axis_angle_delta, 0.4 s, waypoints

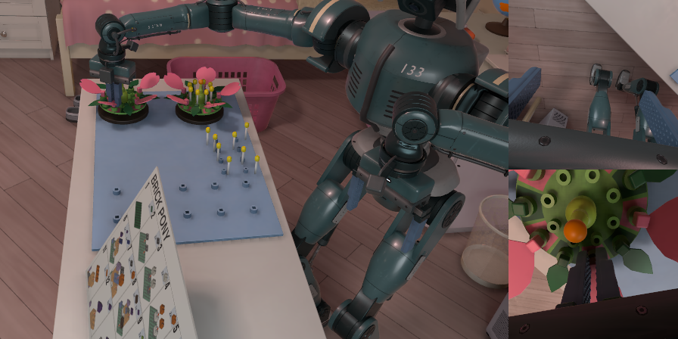R 457 -591 67, 0 0 -100, -59 81 0, 8. L 409 252 257, 0 0 -100, 0 -100 0, 110. Base. Camera 1037 584 858, -55 -57 -61, -77 63 10

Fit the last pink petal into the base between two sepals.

right position: 0.0 0.0 -0.1; rotation: 0.26 0.92 0.30 0.1; gripper: 2.3
left position: 0.0 0.0 0.0
base: 0.0 0.0 0.0
